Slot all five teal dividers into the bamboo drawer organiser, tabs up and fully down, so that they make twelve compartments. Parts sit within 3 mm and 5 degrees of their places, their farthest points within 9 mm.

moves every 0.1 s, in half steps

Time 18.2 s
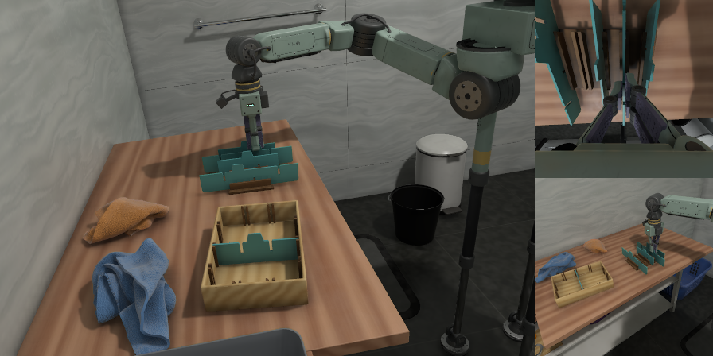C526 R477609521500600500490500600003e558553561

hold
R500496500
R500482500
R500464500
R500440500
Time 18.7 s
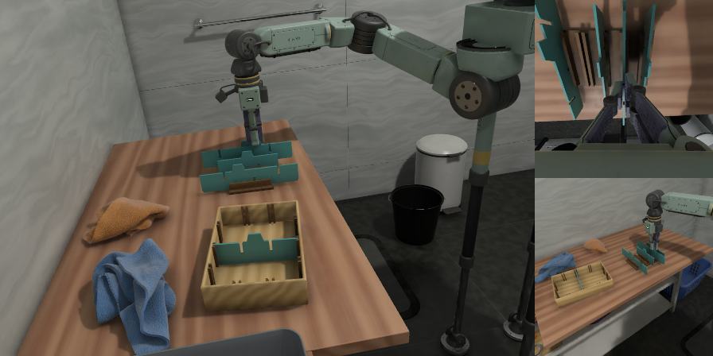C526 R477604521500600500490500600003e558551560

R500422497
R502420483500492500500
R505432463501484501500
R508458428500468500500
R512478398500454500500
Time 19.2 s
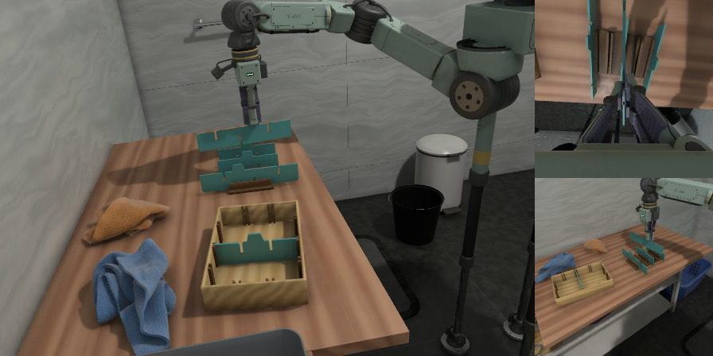C526 R478588510500600500474500596003e556543555

R513494379500446500500
R514498372500444500500
R514500372500444500500
R514500372499444499500
R514500370499442499500
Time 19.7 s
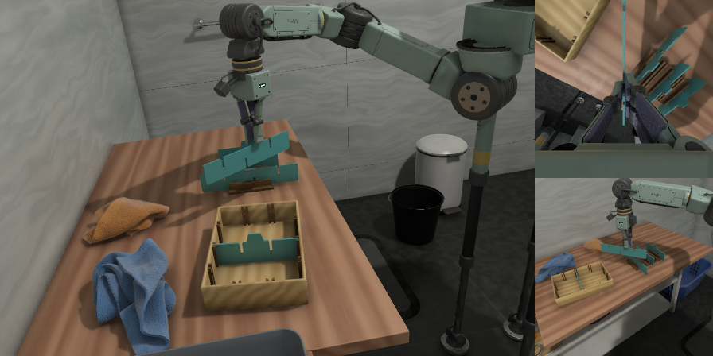C526 R482588476500600501429500571003e544543542

R515500371499444501500
R515500371499444501500
R514500372499444499500
R514502372499444499500
R513504379499446501500
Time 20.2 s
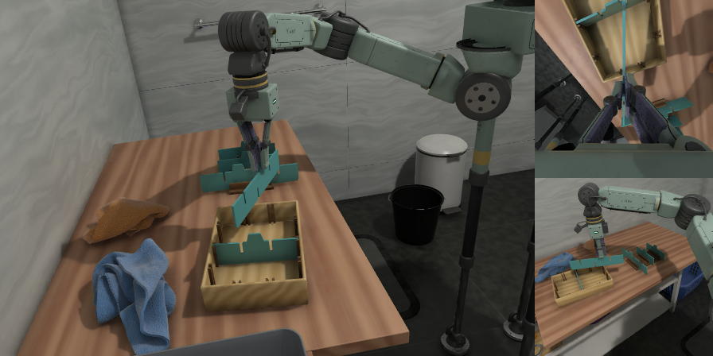C526 R485588446501600501405501532003e532545521

R513506391499452501500
R511514411499460501500
R507526438499472501500
R503534462499482501500
R501530482
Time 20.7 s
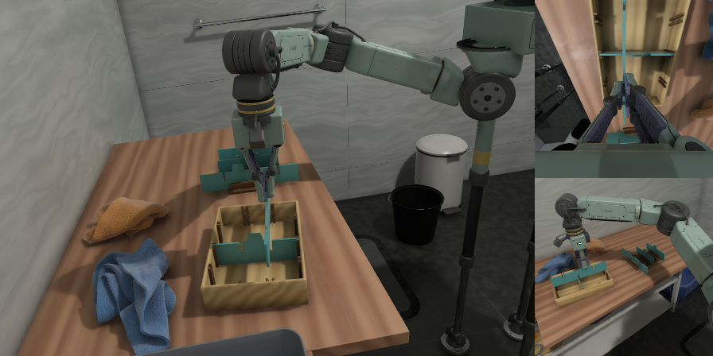C526 R487594425500600500400500499003e526548505

R500522494500498500500
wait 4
R500500500
hold
hold
R500502500
R500506500
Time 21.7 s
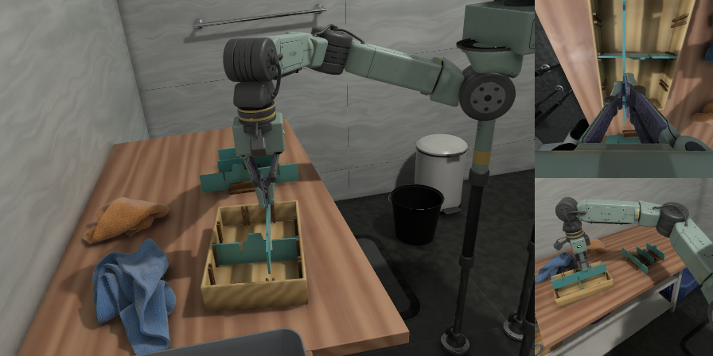C526 R487596424500600500400500499003e526550505

R500510500
R500512500
R500512500
R500512500
R500510500
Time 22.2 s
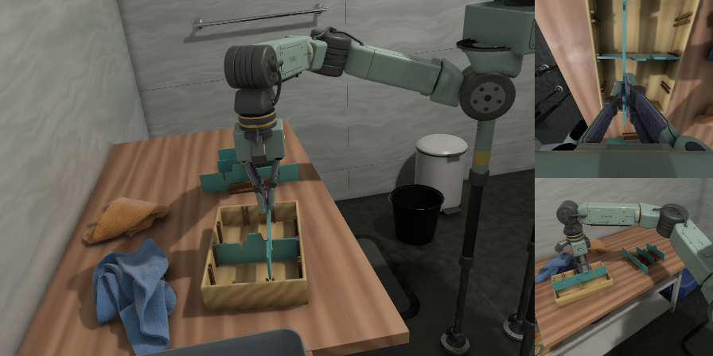C526 R487599424500600500400500499003e525551505

R501510501
R501512501
R500516500
R500516500
R500514500
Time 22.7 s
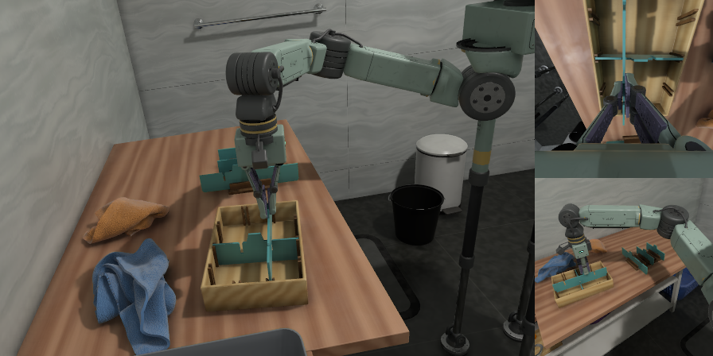C526 R487602424500600500400500499003e525553506

R500514500
R500514500
R500512500
R500512500
R500512500
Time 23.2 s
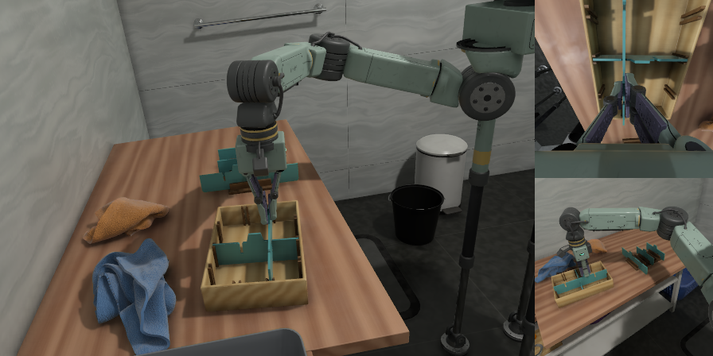C526 R487605424500600500400500499003e525554506

R500514500
R500514500
R500514500
R500514500
R500514500
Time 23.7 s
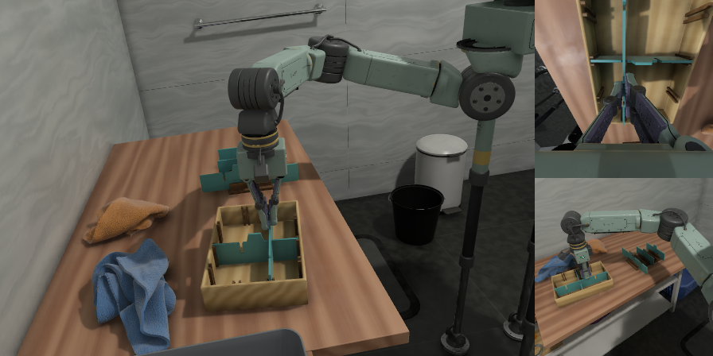C526 R487607424500600500400500499003e525555507

R500514500
R500514500
R500510500
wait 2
R500500500
hold
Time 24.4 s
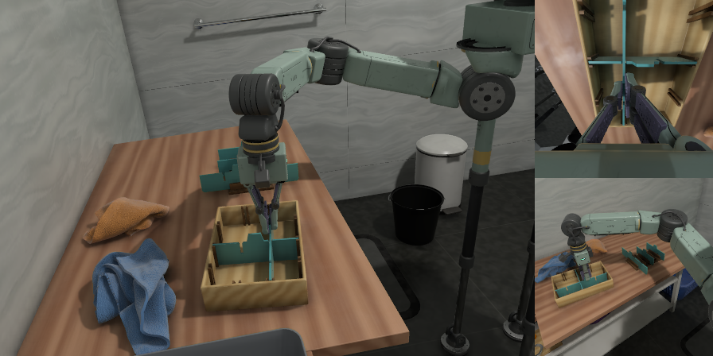C526 R487610424499600500400499499003e524556507

hold
hold
R500504500500500500510
R500502500
R500488500
R499466501
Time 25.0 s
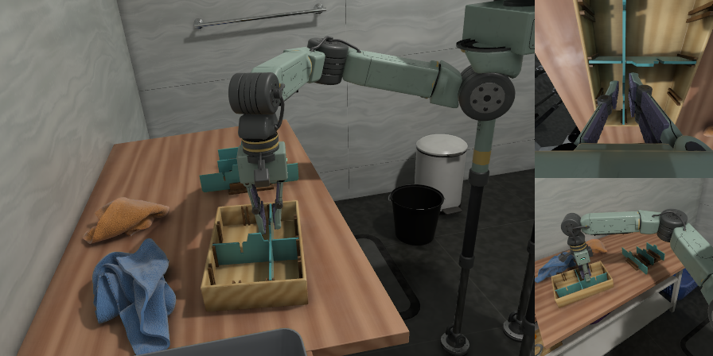C526 R487608424500600500400500499016e524556507

R497442506499496499500
R495430517499488499500
R485436544500468500500
R478454573500448500500
R472476593500434500500
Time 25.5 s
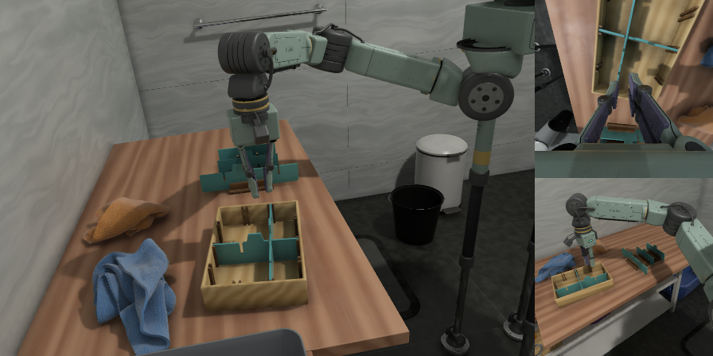C526 R484594433500600500403500477016e527551512

R470494601501428499500
R467502604501426499500
R466502605500424500500
R467500604500424500500e525502560
R470500604501424501500e528490555
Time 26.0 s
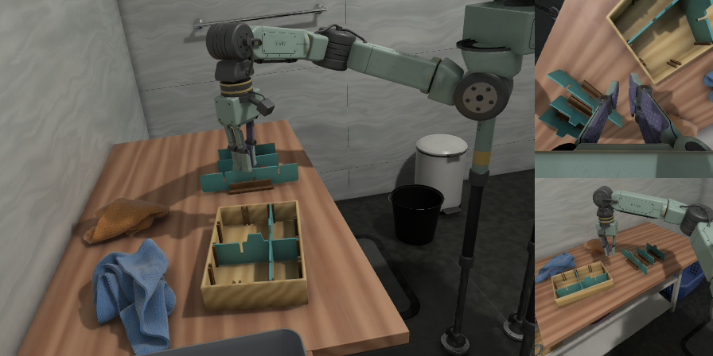C526 R475594463500600499443500418016e532554529

R468500605501424501500e527496550
R468500603500426500500
R471504588501436499500
R475508578501444499500e518502528
R482514557500456500500e517490522
